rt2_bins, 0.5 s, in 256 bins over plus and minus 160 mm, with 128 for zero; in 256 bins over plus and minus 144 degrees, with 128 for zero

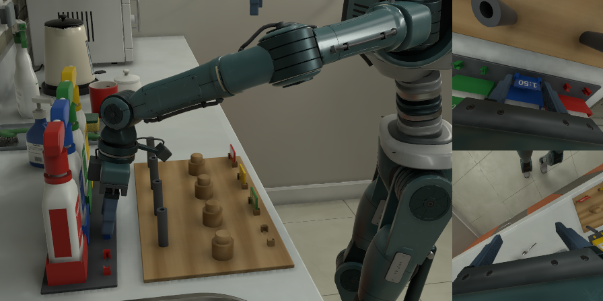R 371 -190 317, 0 0 -100, 0 100 0, 110. L 582 437 34, 19 6 -98, -30 95 0, 62. Base. Camera 239 1368 569, 12 -92 -38, -99 -13 0

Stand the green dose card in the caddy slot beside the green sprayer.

0 128 128 128 128 128 128 0 118 123 165 128 128 128 112 128 128 128
